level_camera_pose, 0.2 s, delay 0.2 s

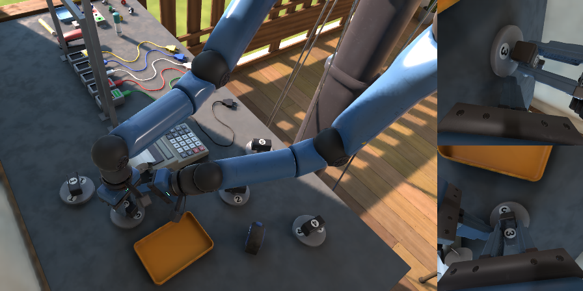R -173 762 397, 0 100 0, -49 0 -87, 28. L -154 782 448, -85 53 6, -53 -85 5, 0. Base. Camera 1678, 7 78 63, 100 -9 0
R457690349500600500451500413028 L462696362415553506447415505000 B500500500

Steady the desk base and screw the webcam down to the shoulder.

R457691349500600500451500413043 L462696362415553506447415505001
